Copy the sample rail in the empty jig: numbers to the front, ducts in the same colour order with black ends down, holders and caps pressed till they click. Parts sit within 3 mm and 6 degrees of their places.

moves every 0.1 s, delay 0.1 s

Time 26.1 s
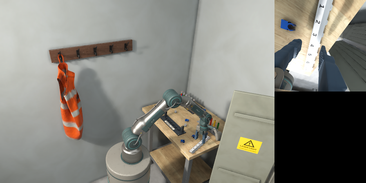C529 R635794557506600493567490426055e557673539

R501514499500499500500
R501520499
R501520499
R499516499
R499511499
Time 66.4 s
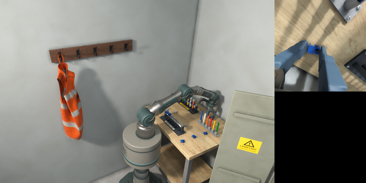C529 R678803657494600504422493562033e601704619

hold
hold
hold
hold
R498489499500499500500
R497476499500498500500
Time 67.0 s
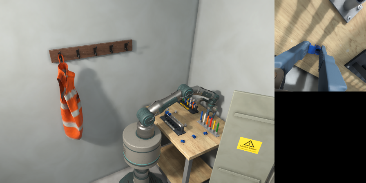C529 R678803657495600504422493562033e600703619

R493454498500494500500
R486441496500489500500
R476436494500486500500
R465443491500484500500
R453454488499483500500
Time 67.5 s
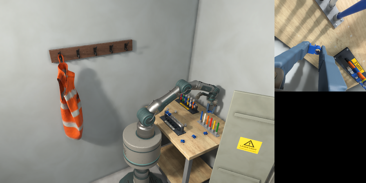C529 R673782656495600504414494550033e593689617

R444465486499481500500
R437478484499480501500
R435488483499480501500
R433495483499479501500
R432498483499479501500
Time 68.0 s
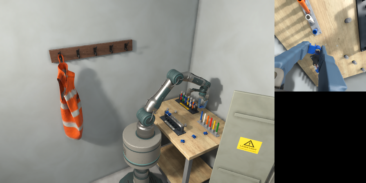C529 R646767649495600501402495520033e571663609

R432499483499479501500
R433499484499480501500
R433499483500480501500
R432500483500481502500
R432502483499482502500
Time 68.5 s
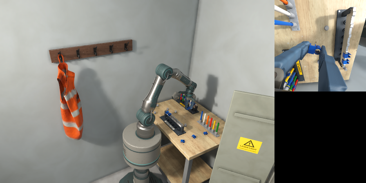C529 R612766640495600499401495484033e547649601

R434506484499483502500
R439515485500485501500
R447522487500488501500
R465526491500493501500
R483524496
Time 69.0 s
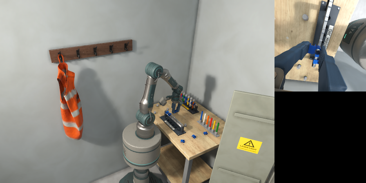C529 R581772632495600497410494457033e529643592

R495516498
R498506499
R498500499500500500500
hold
hold
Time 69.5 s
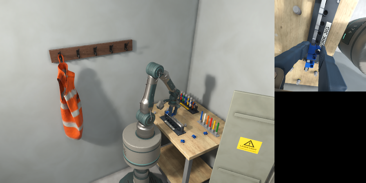C529 R577779631494600497411493455033e531644594

hold
hold
R499501500499500500500
R499504501498501501500
R499507501
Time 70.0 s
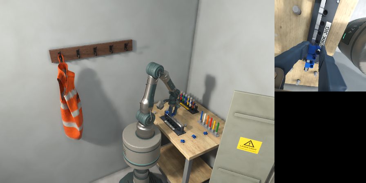C529 R577779631494600496411493455033e531644594

R500510500
R500511499
R500511499
R499510499
R499509499
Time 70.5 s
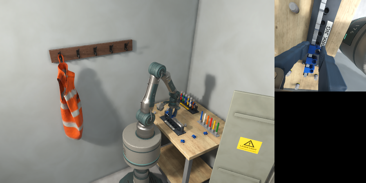C529 R577785632493600495411491456033e536645598

R499509499
R499511499
R499512499
hold
R499507499
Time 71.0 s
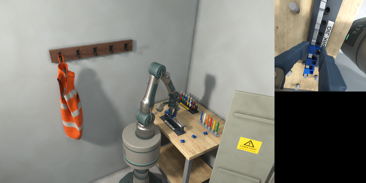C529 R577785632496600497410495456032e536645599

R499501499
R499497499
R499493499
hold
hold
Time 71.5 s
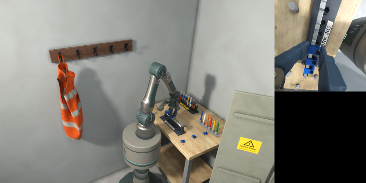C529 R577785632493600495411491456032e536645599

R499496498
hold
hold
R499507499
R499512499
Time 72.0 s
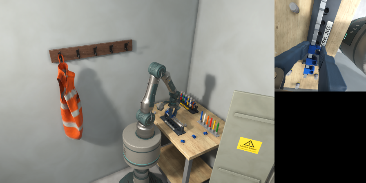C529 R577784632493600495411492456032e536645598

R499507499
R499499499500500501510
R499498499
hold
R499498499
